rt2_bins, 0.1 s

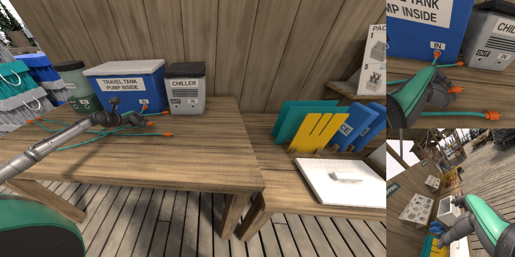R 329 -397 529, 92 -1 -39, -5 -100 -7, 96, tips 15 -12 123, 21 106 124, 4 106 125, -13 107 122, -28 104 102. L 577 461 41, 37 -62 -69, -85 -52 1, 5, tips 15 -32 124, 16 -59 125, 6 -45 63, -10 -42 56, -21 -41 52. Base. Head 20 30. Camera 156 31 424, 72 30 -62, 34 -94 -6

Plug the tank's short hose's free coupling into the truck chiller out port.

0 128 128 128 128 128 128 0 128 128 128 128 128 128 128 128 128 128 128 128 128 128 128 132 124 133 129 129 142 255 128 128 128 128 128 128 128 128 128 128 128 128 128 128 128 128 128 128 128 128
